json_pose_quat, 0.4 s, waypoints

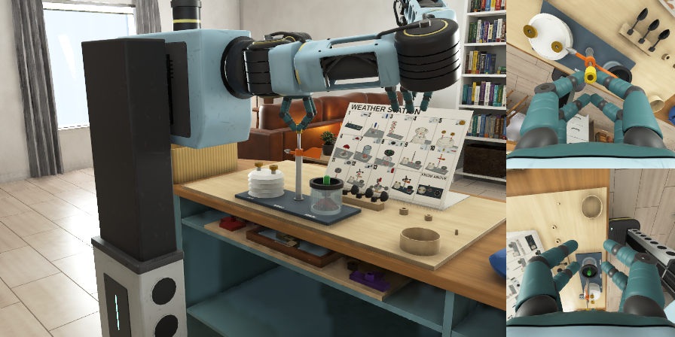R 384 -351 1188, -1 0 -100, -100 6 1, 34, tips 19 -25 131, 19 25 131, -19 24 131, -19 -25 131. L 410 -5 1106, 3 -1 -100, 50 -86 2, 10, tips 19 13 130, 19 -14 131, -19 -7 128, -19 7 128. Base. Camera -542 -847 1292, 66 71 -23, 73 -68 -2
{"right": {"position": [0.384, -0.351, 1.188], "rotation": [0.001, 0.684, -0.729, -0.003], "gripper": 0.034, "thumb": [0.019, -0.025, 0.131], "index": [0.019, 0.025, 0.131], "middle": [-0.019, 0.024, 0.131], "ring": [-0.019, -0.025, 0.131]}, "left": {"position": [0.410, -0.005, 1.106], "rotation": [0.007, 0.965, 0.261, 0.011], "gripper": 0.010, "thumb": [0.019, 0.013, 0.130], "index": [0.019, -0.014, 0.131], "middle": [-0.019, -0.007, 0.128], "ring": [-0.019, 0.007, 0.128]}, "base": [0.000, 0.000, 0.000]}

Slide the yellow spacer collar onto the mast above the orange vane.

{"right": {"position": [0.385, -0.350, 1.188], "thumb": [0.019, -0.025, 0.130], "index": [0.019, 0.025, 0.130], "ring": [-0.019, -0.024, 0.131]}, "left": {"position": [0.410, -0.005, 1.101], "gripper": 0.000, "thumb": [0.019, 0.007, 0.128], "index": [0.019, -0.003, 0.127], "middle": [-0.019, -0.003, 0.127], "ring": [-0.019, 0.004, 0.127]}}
